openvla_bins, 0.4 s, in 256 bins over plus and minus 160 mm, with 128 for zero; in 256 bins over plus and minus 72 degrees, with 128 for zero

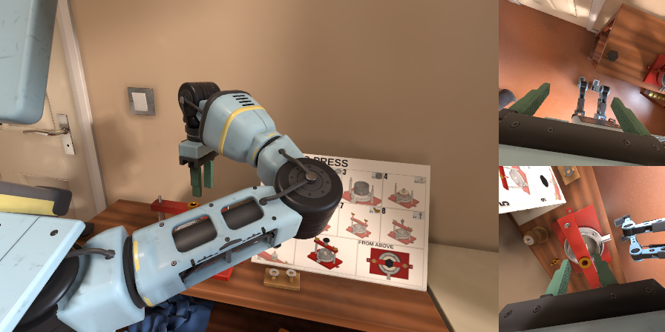R -112 51 622, -4 93 37, -36 33 -87, 42. L -620 -105 573, -3 93 36, 99 7 -10, 110. Base. Camera 484, 4 -93 -36

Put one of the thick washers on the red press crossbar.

192 155 114 126 162 142 80 128 128 128 128 128 128 255 128 128 128
